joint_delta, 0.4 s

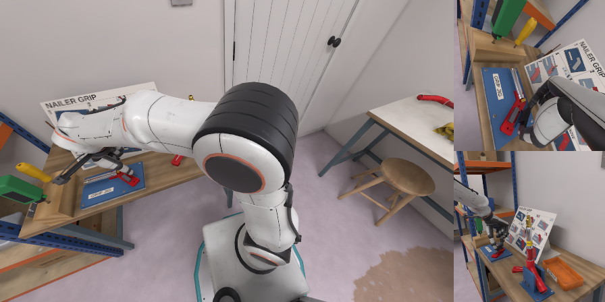R joints -52 10 104 -32 46 6, 454 433 82, 3 -22 -98, 73 67 -13, 31, tips 21 30 177, 21 102 178, 9 64 89, -14 60 80, -31 60 72. Torso joints 315. Base. Camera 13 136 615, 59 -18 -78, -29 -96 0

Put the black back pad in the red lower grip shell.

R501503510504480511485t501512498i501487498m500500500r500500501l500500500 B500500500
